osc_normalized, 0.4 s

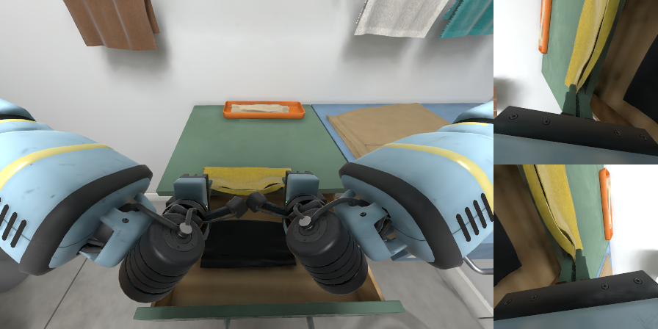R 491 -98 840, 87 -2 -49, 49 -2 87, 3. L 484 94 840, 87 -1 -50, -50 0 -87, 3. Base. Head 0 45. Camera 241 0 1155, 71 0 -71, 0 -100 0

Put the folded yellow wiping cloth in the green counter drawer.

[0.003, -0.002, 0.172, -0.001, 0.291, -0.001, 0.97, 0.000, 0.001, 0.177, 0.003, 0.283, 0.002, 0.97, 0.000, 0.000, 0.000, 0.000, 0.000]
